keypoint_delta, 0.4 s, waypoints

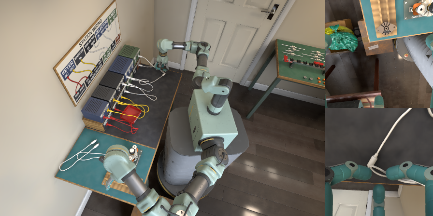R 55 1109 1126, 0 100 0, -73 0 68, 24, tips 0 -20 132, 18 10 132, -17 10 133. L -119 880 221, 0 100 0, -6 0 100, 142, tips 0 82 147, 71 -41 147, -71 -41 147. Base. Camera 1190, 4 83 56, 100 -5 0

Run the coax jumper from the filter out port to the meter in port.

R501584501497500504503500497t500499500i500500500m500500500 L500500500500500500500500500 B500500500
